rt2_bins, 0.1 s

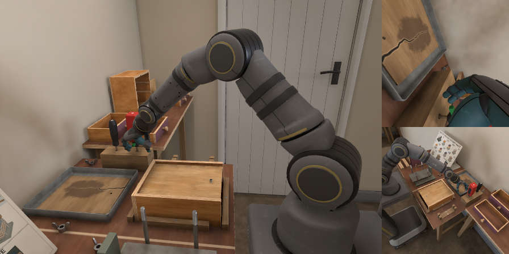R 538 -326 112, -5 -47 -88, 99 -11 0, 63, tips 13 2 104, 17 77 105, 4 77 105. Base. Camera 228 387 479, 15 -92 -36, -99 -15 -4

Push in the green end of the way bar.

0 128 126 128 128 128 128 55 128 128 128 128 128 128 128 128 128 128 128 128
